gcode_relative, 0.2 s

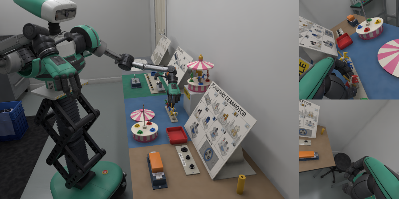R 502 -400 1211, -1 -1 -100, 99 -17 -1, 13, tips 15 33 124, 24 61 126, 6 61 125, -10 40 66, -21 39 60. L 550 311 853, -9 -13 -99, -58 81 -5, 24, tips 15 -27 124, 24 -67 125, 6 -66 125, -10 -40 66, -21 -39 60. Base. Camera 1063 -892 1512, -43 79 -43, 89 46 -4

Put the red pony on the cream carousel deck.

T1 G91 G1 X0.0 Y0.0 Z0.0 A0.0 B0.0 C0.0 S12.5
T2 G91 G1 X0.0 Y-0.1 Z0.3 A0.0 B0.0 C0.0 S15.1
T2 M100 (thumb) -0.1 -4.8 -0.5
T2 M100 (index) 0.0 5.1 0.0
T2 M100 (middle) -0.6 5.1 0.0
